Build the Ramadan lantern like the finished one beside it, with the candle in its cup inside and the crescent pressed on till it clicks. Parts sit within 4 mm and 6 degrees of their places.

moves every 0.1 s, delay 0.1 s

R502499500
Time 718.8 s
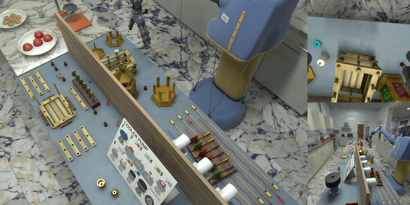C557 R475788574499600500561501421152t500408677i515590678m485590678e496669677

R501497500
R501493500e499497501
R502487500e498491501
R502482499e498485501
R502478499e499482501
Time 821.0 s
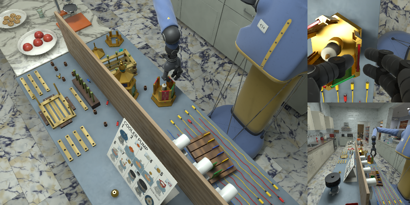C557 R527809501505600504584494554017t500480677i515519678m485519678e498676590

R518488454500510500500e493492453
R522496444501514500500e492500441
R522498441500518500500e495503440
R523501442500521500500
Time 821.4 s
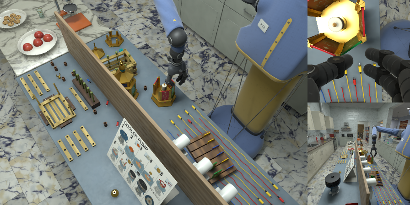C557 R533804481505600504592494539018t500479677i515520678m485519678e494674565

R523501443499523500500
R524502443499525500500e501511447
R523502443499526500500e504510447
R523502443499526501500e506512448
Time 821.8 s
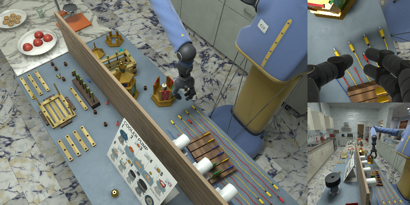C557 R542805455506600501600494504018t500479677i515520678m485519678e495677539

R522502444499526501500e507514452
R522503445500526500500e510513451
R522502445499526500500
R522502444499526500500
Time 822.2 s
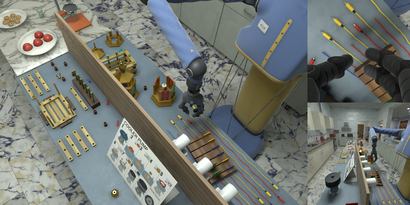C557 R551807431506600499594494466018t500479677i515520678m485519678e499683516

R523502443499526501500
R523502443499526501500e521514449
R524503443499525501500e522511452
R523502442499523501500
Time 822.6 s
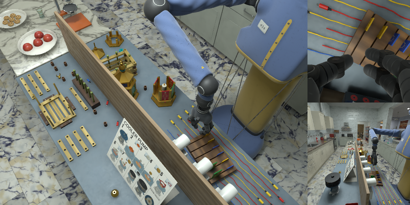C557 R560808406504600497573495432018t500479677i515520678m485519678e508688493

R523502442499521500500e528511452
R523503442499518500500e533496451
R522506444499514501500e536497451
R518512453499509501500e530510461
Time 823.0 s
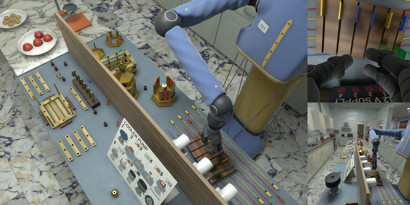C557 R568810383504600496552495415018t500479677i515520678m485519678e518689476

R514518466499505501500e524517471
R507520483e511517486
R502515495e502513495
R500508501e498508501
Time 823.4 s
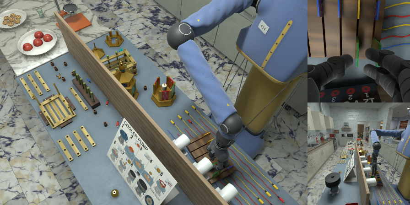C557 R574817367502600496544495410018t500479677i515520678m485519678e529695462

R501503502499500500500e499504501
hold
hold
hold
